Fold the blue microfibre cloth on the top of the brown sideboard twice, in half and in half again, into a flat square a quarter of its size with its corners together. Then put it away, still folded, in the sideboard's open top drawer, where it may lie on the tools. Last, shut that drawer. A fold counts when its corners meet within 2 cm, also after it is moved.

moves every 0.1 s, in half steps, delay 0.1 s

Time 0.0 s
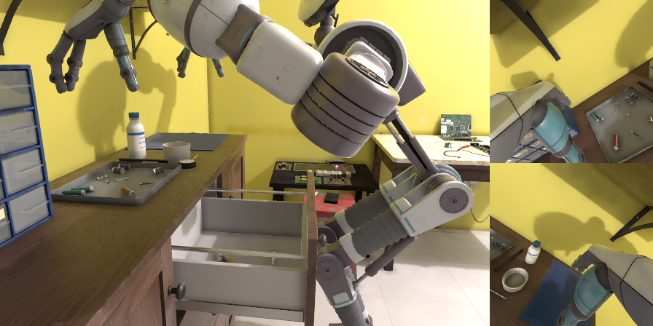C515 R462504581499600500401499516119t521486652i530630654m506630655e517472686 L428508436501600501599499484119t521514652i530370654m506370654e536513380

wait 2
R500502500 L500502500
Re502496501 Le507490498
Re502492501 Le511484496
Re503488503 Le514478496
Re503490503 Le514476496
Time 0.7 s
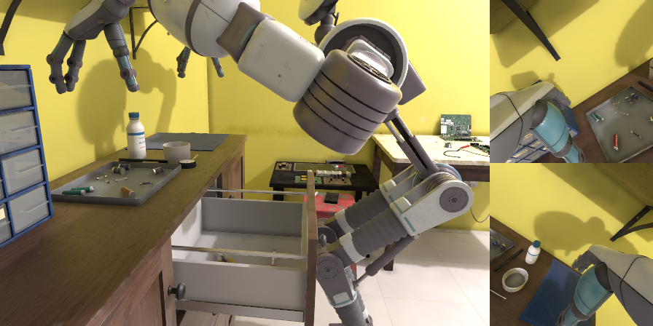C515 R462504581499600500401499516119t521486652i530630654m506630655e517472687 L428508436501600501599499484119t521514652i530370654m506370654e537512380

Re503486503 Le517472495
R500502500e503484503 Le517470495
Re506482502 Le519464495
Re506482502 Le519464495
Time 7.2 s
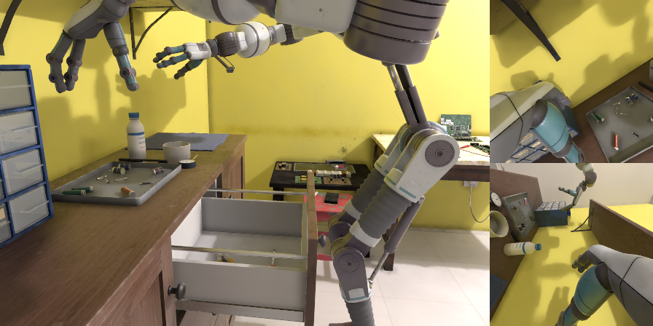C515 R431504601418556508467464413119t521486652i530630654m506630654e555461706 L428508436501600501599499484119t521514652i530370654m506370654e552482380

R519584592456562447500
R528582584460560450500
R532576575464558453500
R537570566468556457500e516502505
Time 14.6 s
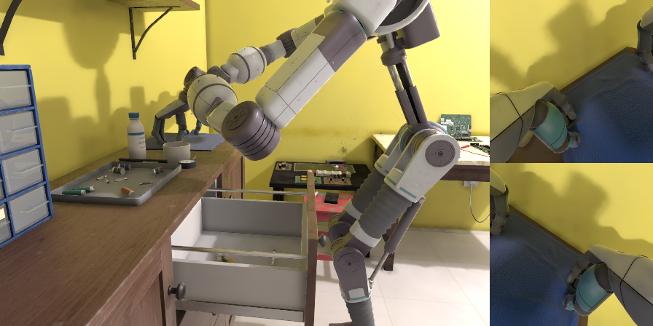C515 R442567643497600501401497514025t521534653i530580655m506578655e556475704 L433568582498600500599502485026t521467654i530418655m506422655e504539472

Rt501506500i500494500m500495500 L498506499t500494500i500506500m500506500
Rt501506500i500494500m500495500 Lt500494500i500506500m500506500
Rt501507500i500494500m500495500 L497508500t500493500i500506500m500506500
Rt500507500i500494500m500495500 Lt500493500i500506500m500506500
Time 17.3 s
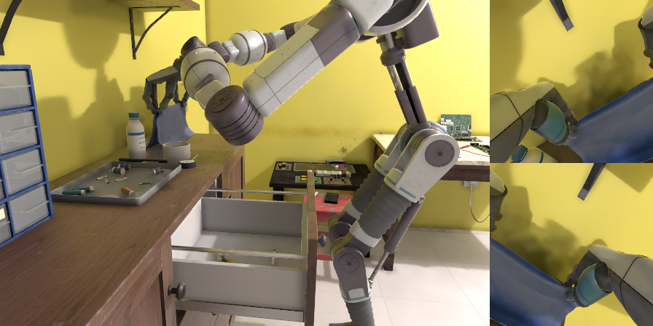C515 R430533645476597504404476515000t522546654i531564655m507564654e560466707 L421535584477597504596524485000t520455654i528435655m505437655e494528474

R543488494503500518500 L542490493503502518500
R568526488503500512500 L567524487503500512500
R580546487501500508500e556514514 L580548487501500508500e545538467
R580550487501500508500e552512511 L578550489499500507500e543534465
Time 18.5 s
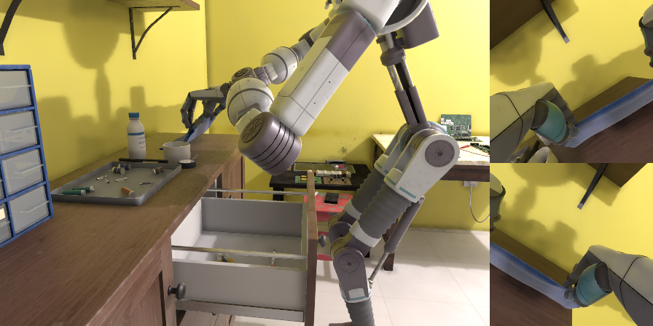C515 R465550639454588507413453514000t522547654i532565655m507564655e585474713 L455551578454589508587546485000t520454654i528435655m505437656e516544457

R556550494502500510500 L557552489501500511500e546522478
R555546493502500510500 L553548491501500511500e545520479
R549542493502500510500 L547542492501500508500e538516484
R538534494501502508500 L537532492502500507500
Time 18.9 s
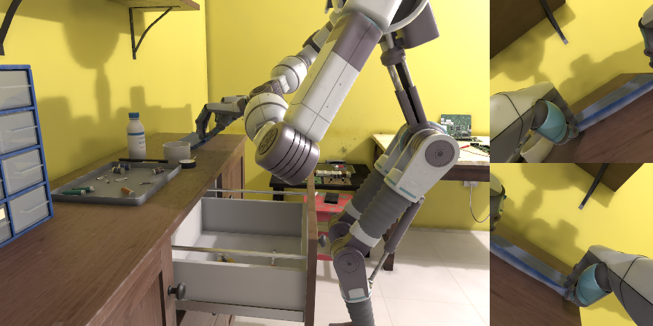C515 R475559638449585508416448513000t522547654i532565656m507564655e590478712 L465560576448585509584552486000t521454654i528435655m508436656e526549452

R522522498 L522520495
hold
L500502500
hold
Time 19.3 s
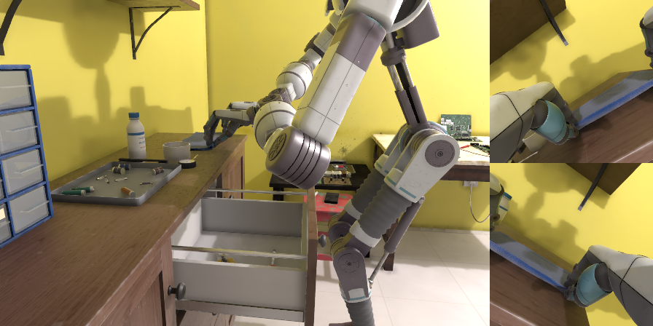C515 R482564637445583509418444514000t522547654i532565656m507564655e592480712 L472565575445583510582556487000t521454654i528435655m508436656e530550450

R500500500
L501498498t503476491i501514494m499505495
L504496498t501497497i501495499m498490499
L507492498t500512499i501485500m498482498
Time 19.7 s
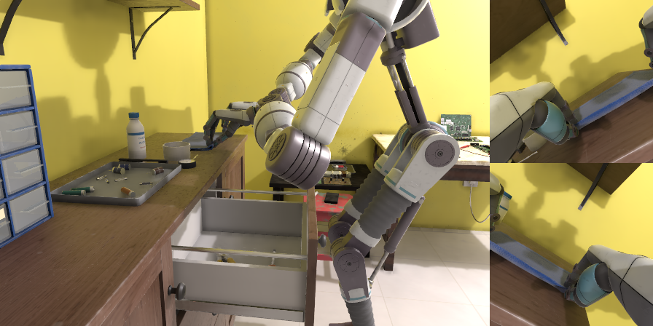C515 R482564637445583509418444514000t522547654i532565656m507564655e591480712 L472565575445583510582556486000t521454654i529434655m508436656e531550450

L511484499t500515500i500479501m499482500
L514470498t500515501i500486499m499489500
L517458498t500506500i500496499m500497500e492498507
L514456498t500501500e488496508
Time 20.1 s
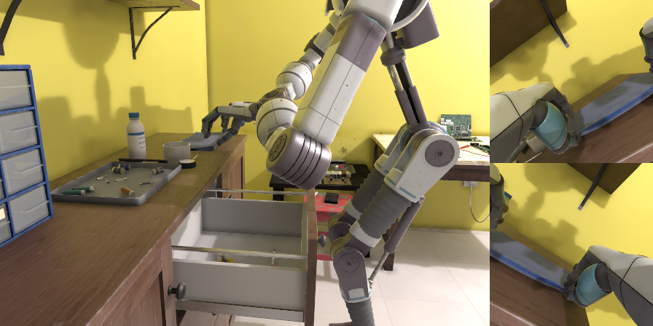C515 R482564637445583509418444514000t522547654i532565655m507564655e591480712 L474561575445583510582556486032t522468653i530415655m506416655e531551450

L513462500i500502500e491498508
L508478499
hold
hold
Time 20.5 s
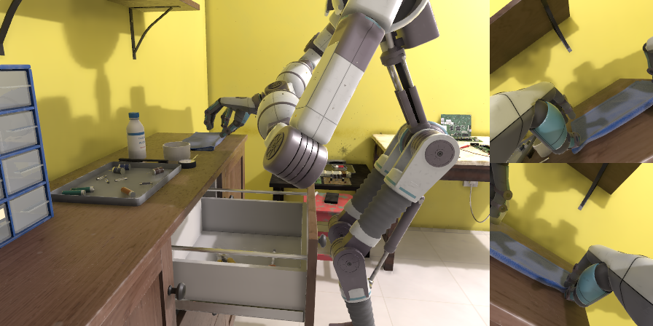C515 R482564637445583509418444514000t522547654i532565656m507564655e591480712 L477554574445583510582556486031t522468653i530417654m506416654e529550452

L500500500
L497500500t500499500i500501500m500502500
L488498498497498495500t500495500i500504500m500505500
L475498496493498487500
L464496494490498477500t500496500i500504500m500505500
L458496492490498471500t500496500i500504500m500505500e463484517
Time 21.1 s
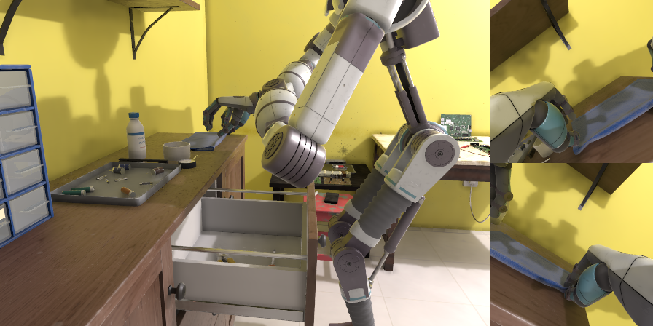C515 R482564637445583509418444514000t522547654i532565656m507564655e591480712 L474554574448585507584552486023t522464653i530420654m506421654e528550453

L458496492490498471500i500504500m500505500e459480519
L456498491490498471500t499496500i500504500m500505500
L455498492490498471500t499496500i500504500m500505500
L453496491490498471500t500496500i500505500m500505500
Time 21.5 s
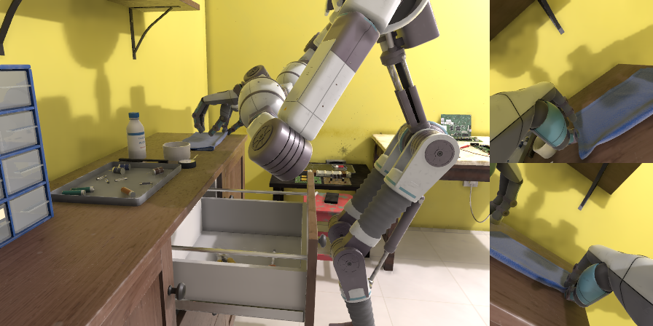C515 R482564637445583509418444514000t522547654i532565655m507564655e591480712 L467554572467594500593533484014t522460653i530425654m506427655e520546457

L455496492488498470500t500496500i500505500m500505500
L455498492488498470500t500496500i500505500m500505500
L455498492490498471500t500496500i500505500m500504500e459478529
L452500492490498474500t500496500i500505500
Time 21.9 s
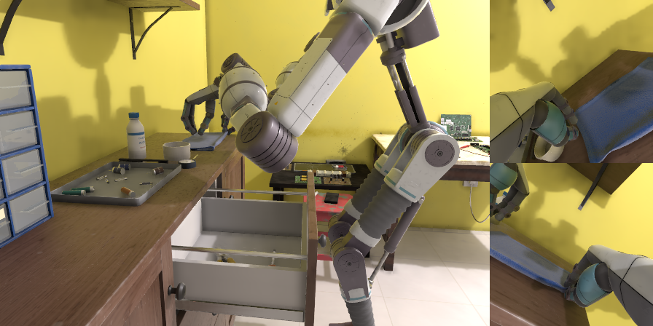C515 R482564637445583509418444514000t522547654i532565655m507564655e591480712 L458554570488599492598511483003t521455653i530431655m506433655e513543463

L446508490490498477500t500495500
L443518491492500478500t500499500i500501500
L445528492496500486500t501492497i500506497m500503498
L452530492t502482493i499513495m500506497
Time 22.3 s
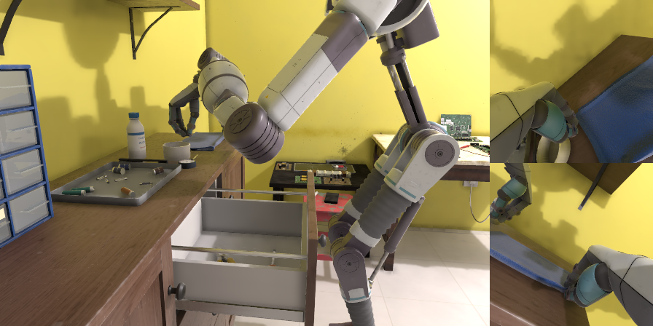C515 R482564637445583509418444514000t522547654i532565655m507564655e591480712 L450555568503599486599494484000t521451653i530435655m506435655e506539468

L461530494t502479492i499515494m500507497
L467524497t502488496i499510496m500503499
L481516498t501496498i500504498m500499500
Lt500501500i500501500m500497501
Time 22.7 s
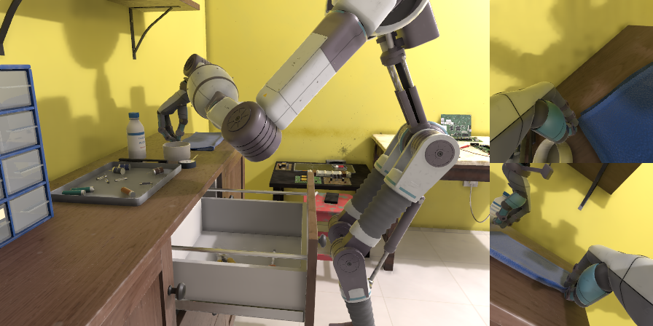C515 R482564637445583509418444514000t522547654i532565655m507564655e591480712 L440562567508598484598489484000t521448652i530436654m505439653e505538469

L500500500
hold
L500502500
L500510500
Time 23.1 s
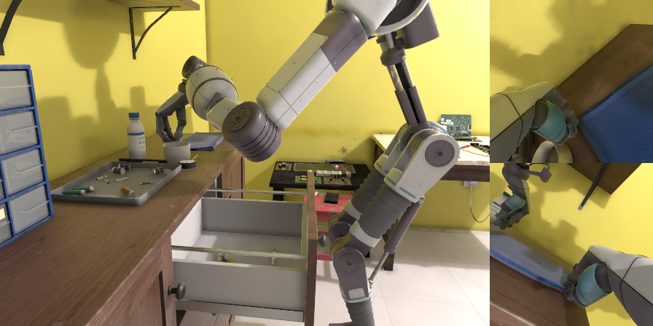C515 R482564637445583509418444514000t522547654i532565655m507564655e591480712 L439563566508599485598490484000t520450653i530436655m505437654e505538468

L500518500
L500524500
L501522498t501498499
L501516498i500502499m500502500
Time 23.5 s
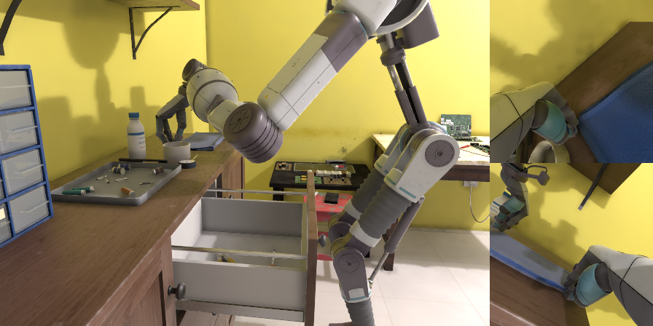C515 R482564637445583509418444514000t522547654i532565655m507564655e591480712 L439566566507599485598490484000t520451653i530436655m505437654e506539468

L500510500t502487495i500509496m501505498
L500506500t504476491i499516493m501509497
L503506500498500499500t505471488i498520491m501509496
Li498519491m501508496
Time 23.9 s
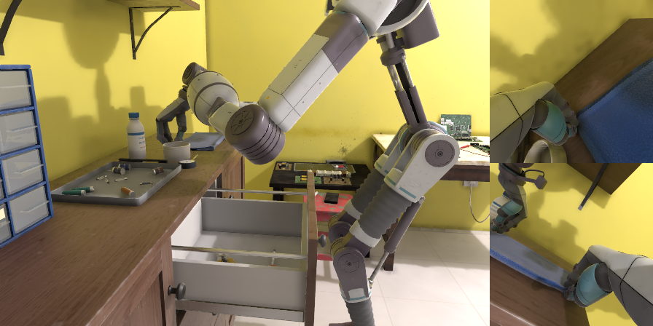C515 R482564637445583509418444514000t522547654i532565655m507564655e591480712 L439568566507599485598490484000t520448652i531437654m506439653e507540468

hold
L500504500
Lt505473488
L498504499
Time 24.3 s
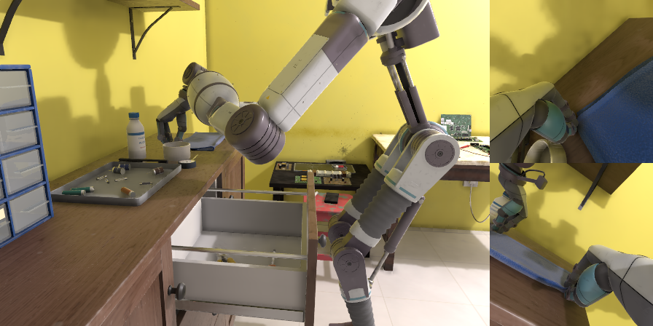C515 R482565637445583509418444514000t522547654i532565655m507564655e591480712 L439568566508598484598490484000t520448652i530438654m507440654e507540468

L497504500
L495504503
L491504505
L489504507
L489504507
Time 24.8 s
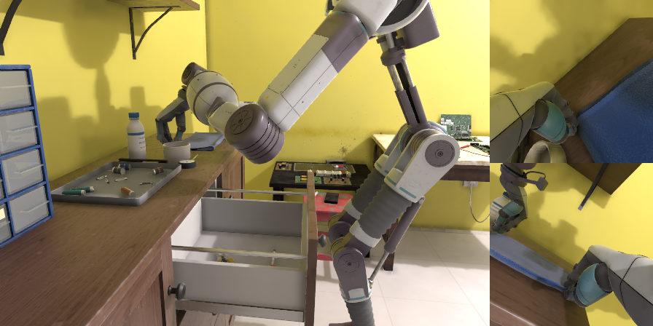C515 R482564637445583509418444514000t522547654i532565655m507564655e591480712 L438568567508598484598490484000t520448652i529438654m507440654e507540469

L489504507
L489506507
L491506505
L495504503
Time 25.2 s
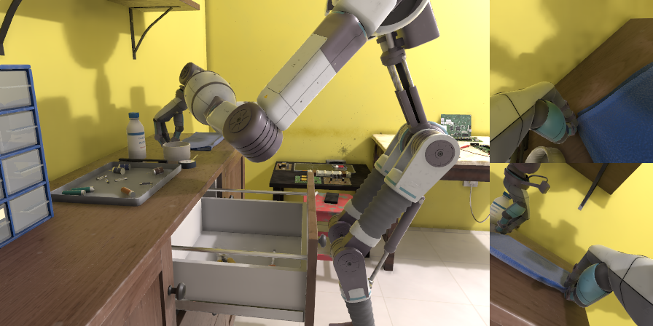C515 R482564637445583509418444514000t522547654i532565656m507564655e591480712 L436568568508598484598490484000t520448652i529438654m507440654e506539471

hold
hold
L500488500502500501500
L502472501504500501500
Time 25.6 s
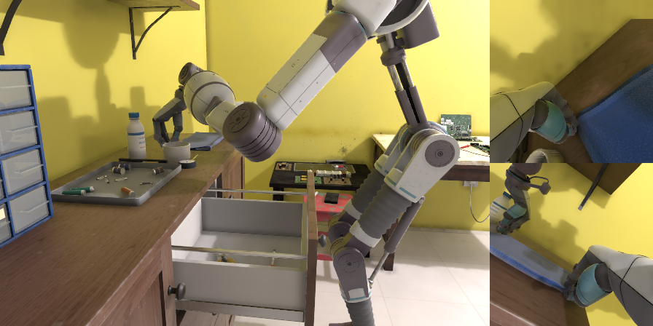C515 R482564637445583509418444514000t522547654i532565655m507564655e591480712 L435568569508598484598490484000t520448652i529438654m507440654e505539471

L509468505513498503500
L517478508520498503500
L515492504517498501500
hold
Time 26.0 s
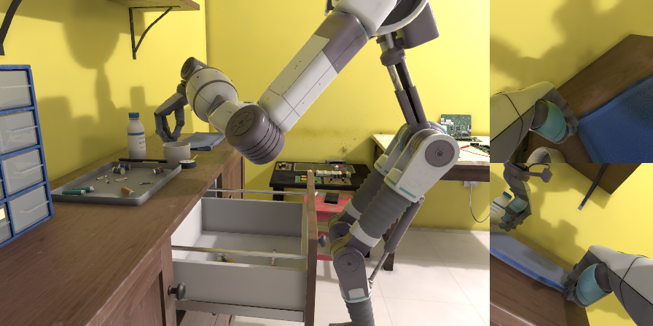C515 R482565637445583509418444514000t522547654i532565655m507564655e591480712 L437563570506600492598493484000t520447652i529437654m507440654e507540469

Li499518491m500506496
Lt504480491i500514494m499503497
L502500501t502488494i499509496m499501498
Lt501496498i498503499m499499500
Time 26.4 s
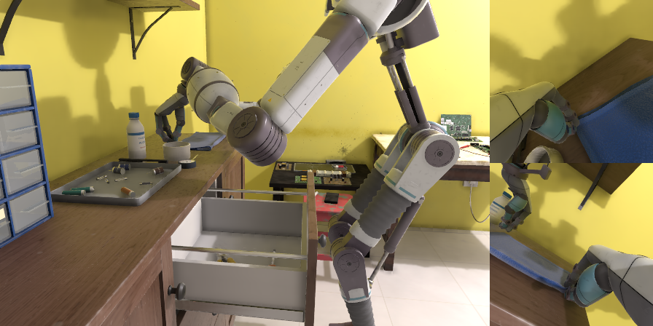C515 R482565637445583509418444514000t522547654i532565655m507564655e591480712 L438563570507600496599493485000t521446651i533438654m506439653e509541468

Lt500503500i499499500m499497501
L502500501t500503500i499498500
Lm500498501
hold
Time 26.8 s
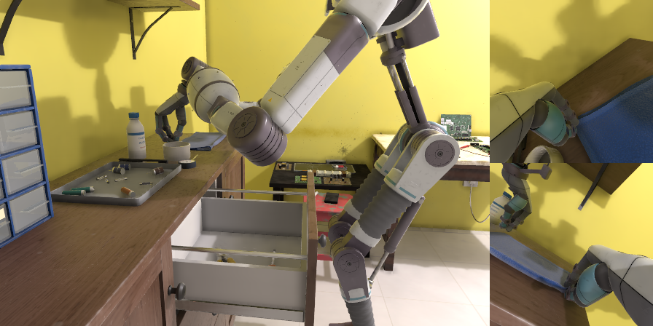C515 R482564637445583509418444514000t522547654i532565655m507564655e591480712 L438562570506600496599493485000t520450651i531436654m505436654e509541469

Lt502490497i500507498m501503499
Lt503478492i499515494m501508497
L506500502509500502500t502484493i499510495m501504497
L515496507522498505500t501503499i500496500m500490501
L522494508532498505500t500523502i500479502m499480502
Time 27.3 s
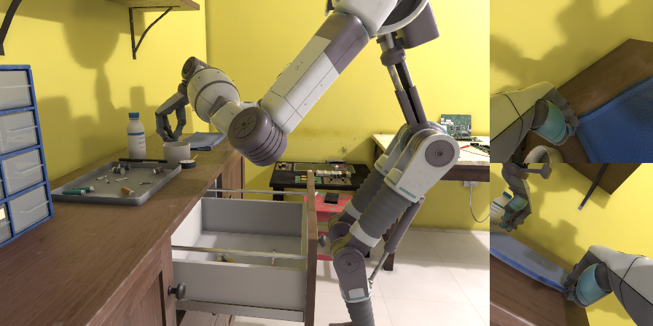C515 R482564637445583509418444514000t522547654i532565655m507564655e591480712 L438562571506600496599493485000t520446650i532437654m505438654e509542468

L522492508535498505500t500529503i501477502m499475503e548526462
L517498504532498505500t500522502i499479501m500484500
L510504500527496504500i499490500
L504510498523498503500t501502500
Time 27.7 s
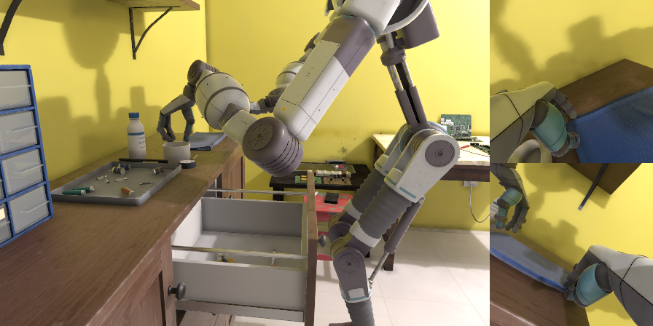C515 R482564637445583509418444514000t522547654i532565655m507564655e591480712 L442561573502598520599501485038t520472652i532414656m505413656e519547461

L503510497520498503500i499500500
L501506498514498501500
Lt500499501i499501499
L500502500502500501500
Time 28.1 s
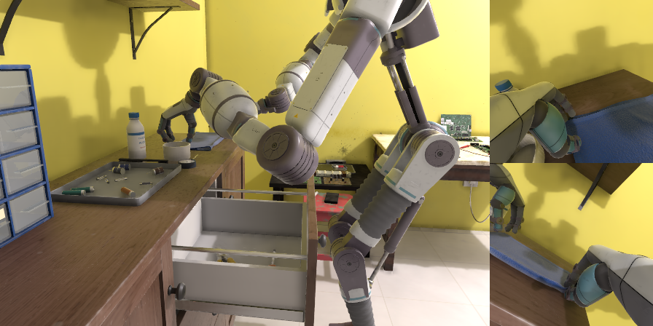C515 R482564637445583509418444513000t522547654i532565655m507564655e591480712 L443562573500594534599504488043t521474652i531410656m505412655e526550457

hold
Lt501499500i500501500
hold
L500504500
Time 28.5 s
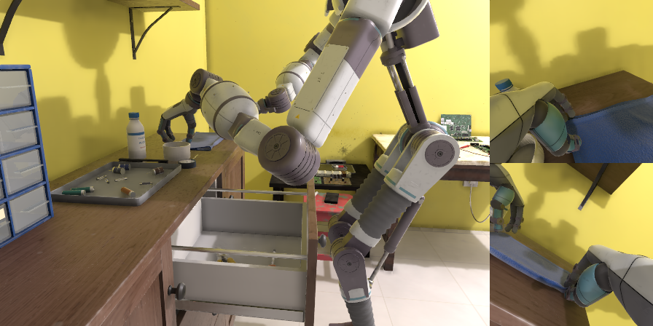C515 R482564637445583509418444513000t522547654i532565655m507564655e591480712 L443563573500594535599505488041t521473653i530412655m505412655e527551457

L501512498
L504520498
L504522498
L502518501
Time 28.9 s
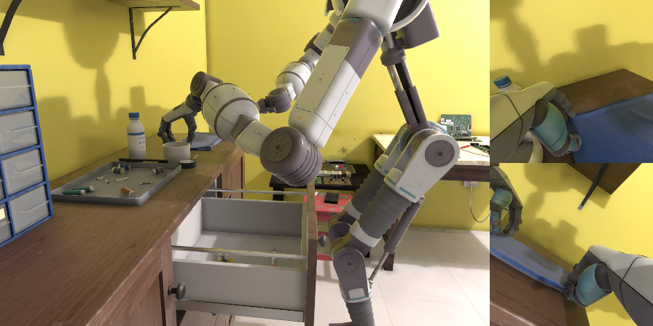C515 R482565637445583509418444514000t522547654i532565655m507564655e591480712 L443565573500594534599505488040t521473653i530412655m505412655e528551456

L500512500
hold
L500506500m501500500
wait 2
Lt499499500i500502500m500501500
